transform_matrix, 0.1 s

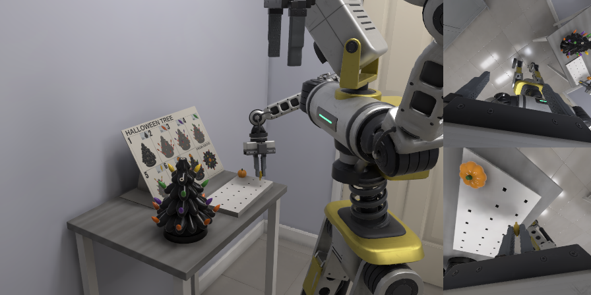R 144 -482 75, -1 27 -96, -100 -7 0, 12. L 280 195 591, 0 0 -100, 0 -100 0, 110. Base. Camera 480 864 669, -13 -93 -34, -99 14 0
right matrix: 0.070 -0.997 -0.015 0.144 -0.960 -0.072 0.269 -0.482 -0.269 -0.005 -0.963 0.075; gripper: 0.012
left matrix: 1.000 0.000 0.000 0.280 0.000 -1.000 0.000 0.195 0.000 0.000 -1.000 0.591; gripper: 0.110
base: 0.000 0.000 0.000

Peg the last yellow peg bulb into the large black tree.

right matrix: 0.051 -0.999 -0.009 0.164 -0.970 -0.051 0.238 -0.467 -0.238 -0.003 -0.971 0.103; gripper: 0.000
